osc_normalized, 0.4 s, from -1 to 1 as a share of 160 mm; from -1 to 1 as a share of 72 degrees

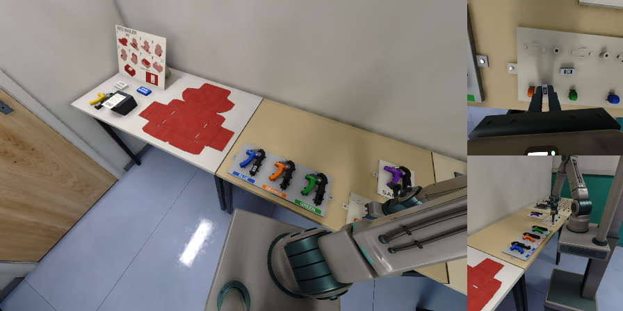R 298 -288 858, 1 0 -100, 0 -100 0, 11. Base. Camera -8 169 1563, 53 16 -84, 29 -96 0

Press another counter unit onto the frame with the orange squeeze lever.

[0.098, 0.466, 0.221, 0.002, -0.001, -0.032, 1.00, 0.000, 0.000, 0.000]
